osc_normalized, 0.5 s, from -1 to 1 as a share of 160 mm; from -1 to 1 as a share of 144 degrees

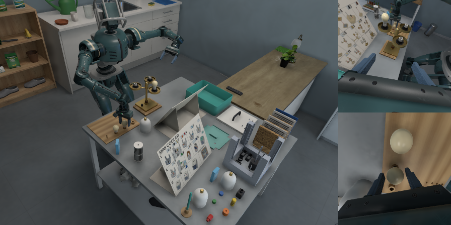R 527 -295 54, -2 0 -100, -94 -34 2, 56. L 394 263 309, 14 -81 -57, -99 -17 0, 99. Base. Camera 1527 -1063 1193, -48 61 -63, 74 67 8

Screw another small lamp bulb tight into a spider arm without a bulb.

[0.000, 0.000, 0.000, 0.000, 0.000, 0.000, 0.77, 0.000, 0.000, 0.000, 0.000, 0.000, 0.000, -0.81, 0.000, 0.000, 0.000]
